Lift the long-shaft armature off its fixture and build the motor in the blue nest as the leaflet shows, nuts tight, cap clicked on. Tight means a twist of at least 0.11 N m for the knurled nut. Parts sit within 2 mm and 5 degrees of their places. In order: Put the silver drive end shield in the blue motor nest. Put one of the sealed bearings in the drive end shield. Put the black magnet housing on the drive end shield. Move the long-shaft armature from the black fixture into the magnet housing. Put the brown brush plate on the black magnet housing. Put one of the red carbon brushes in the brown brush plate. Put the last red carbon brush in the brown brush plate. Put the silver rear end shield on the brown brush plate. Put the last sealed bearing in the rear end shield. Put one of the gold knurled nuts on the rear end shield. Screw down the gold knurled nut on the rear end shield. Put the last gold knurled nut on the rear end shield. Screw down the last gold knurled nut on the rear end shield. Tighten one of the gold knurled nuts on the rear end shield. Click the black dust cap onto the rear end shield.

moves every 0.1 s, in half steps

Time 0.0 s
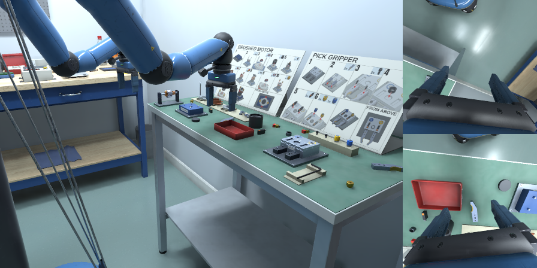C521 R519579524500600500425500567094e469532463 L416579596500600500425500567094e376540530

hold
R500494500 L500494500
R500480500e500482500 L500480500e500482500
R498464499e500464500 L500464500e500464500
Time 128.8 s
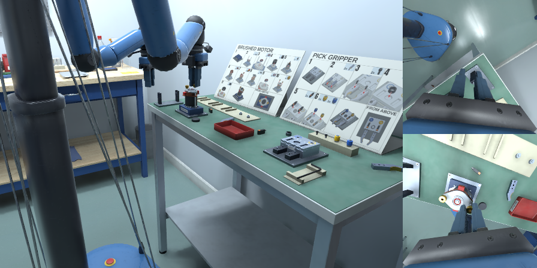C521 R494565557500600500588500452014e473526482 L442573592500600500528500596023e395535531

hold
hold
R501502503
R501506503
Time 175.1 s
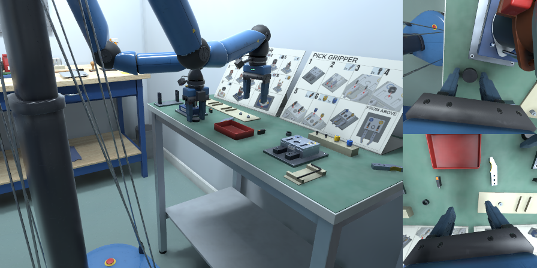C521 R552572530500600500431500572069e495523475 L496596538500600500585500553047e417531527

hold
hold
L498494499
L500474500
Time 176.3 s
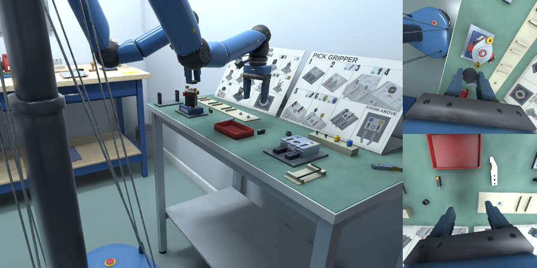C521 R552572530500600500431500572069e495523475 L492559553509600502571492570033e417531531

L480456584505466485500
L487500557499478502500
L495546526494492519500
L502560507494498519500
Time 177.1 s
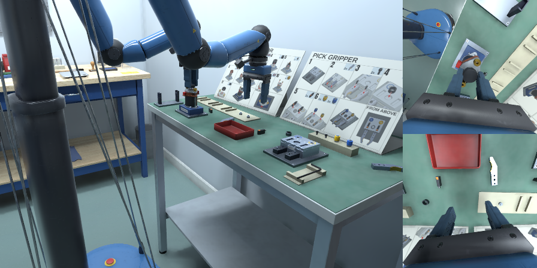C521 R552572530500600500431500572069e495523475 L490567564500600500562500579033e419530535

hold
L501504498
L501508496
L501508498
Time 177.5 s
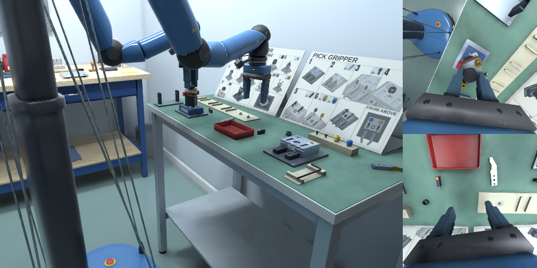C521 R552572530500600500431500572069e495523475 L490568563500600500562500579033e418530535

L500506500
L500504500
L500504500
L498504499
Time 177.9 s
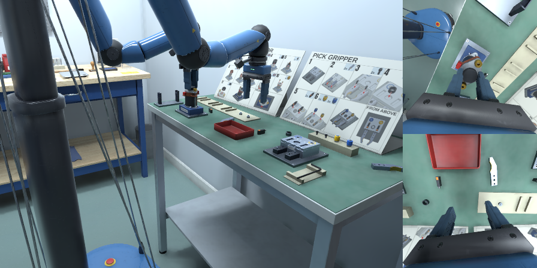C521 R552572530500600500431500572069e495523475 L490569564500600500562500579033e418530535

hold
hold
hold
hold
L500502500
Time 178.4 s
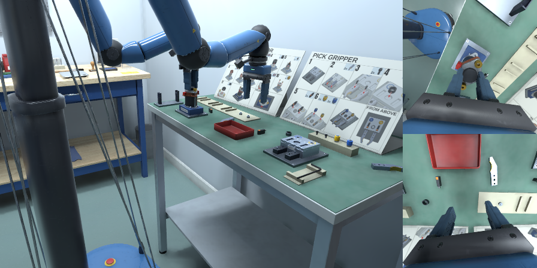C521 R552572530500600500431500572069e495523475 L490569564500600500562500579033e418530535

L500504500
L500506500
L500508500
L498510499
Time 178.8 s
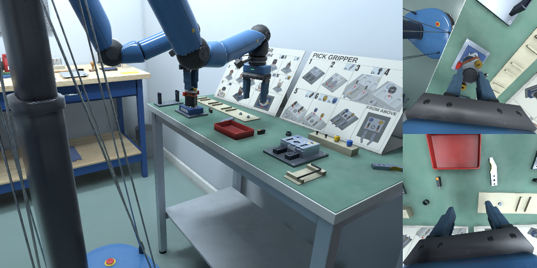C521 R552572530500600500431500572069e495523475 L490569564500600500562499579033e418530535

hold
L498512499
hold
hold
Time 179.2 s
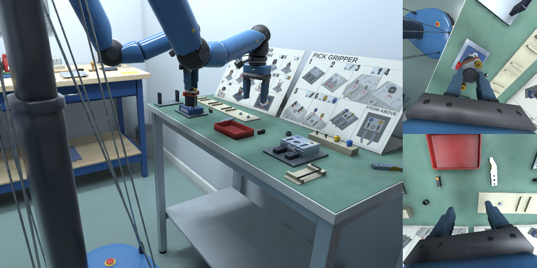C521 R552572530500600500431500572069e495523475 L490570564500600500562500579033e418530535

L499504497
L499500497499500502514
L499500497499500502509
hold
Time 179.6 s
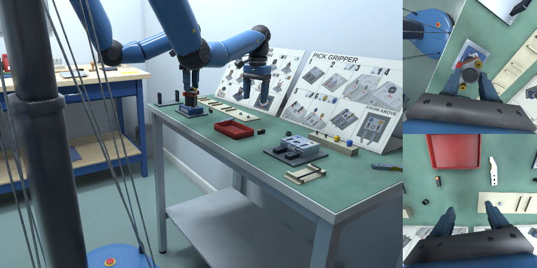C521 R552573530500600500431500572069e495523475 L490570563499600500562500579047e418530535

L498498499
hold
hold
L502496501
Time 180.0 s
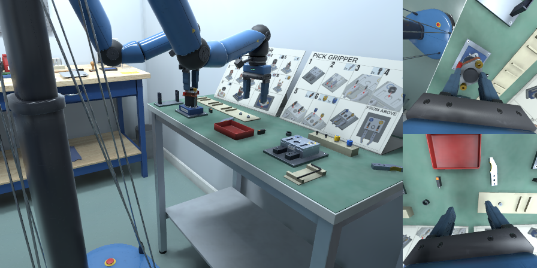C521 R552572530500600500431500572069e495523475 L490570563499600500562500579042e418530535

L502478501
L499460504501500498528
L495454526503494492500
L493462552503488491500
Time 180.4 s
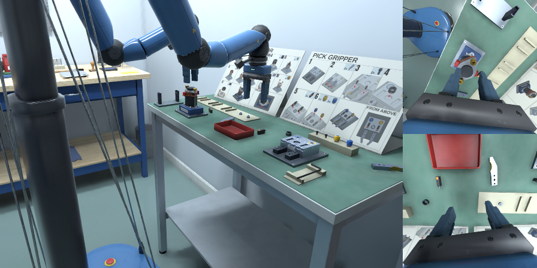C521 R552572530500600500431500572069e495523475 L490561568503600501559497581042e419530536

L489490575501482498500
L487516588496480507500
L489528595496478507500
L490528598499478504500
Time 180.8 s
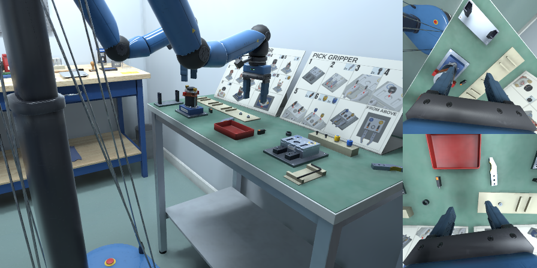C521 R552572530500600500431500572069e495523475 L487565587500600499545501589070e422527544

L487526593502480501500
L486526584502480501500
L490528560502486501500
L495528532503492499500
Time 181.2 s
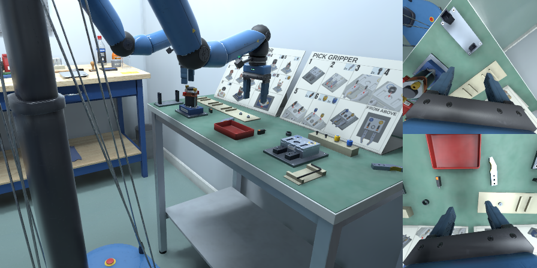C521 R552572530500600500431500572069e495523475 L485571603500600499534501594070e425523553

L498518512
hold
hold
hold
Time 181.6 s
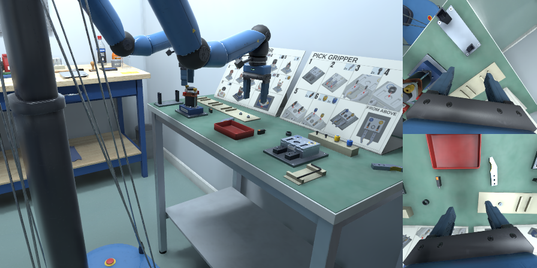C521 R552572530500600500431500572069e495523475 L485573604500600500533500594070e424523553

hold
hold
hold
hold
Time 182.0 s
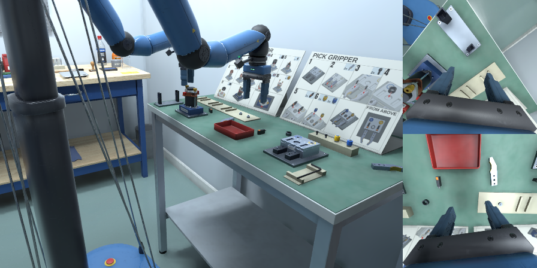C521 R552572530500600500431500572069e495523475 L485573604500600500533500594070e424523553

hold
hold
hold
hold
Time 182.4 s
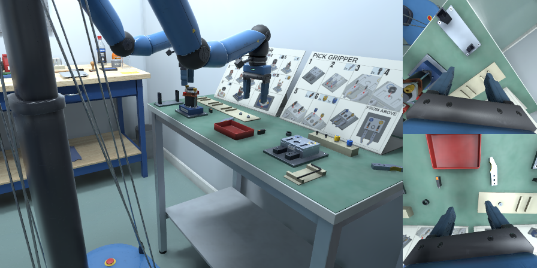C521 R552572530500600500431500572069e495523475 L485573604500600500533500594070e424523553

done
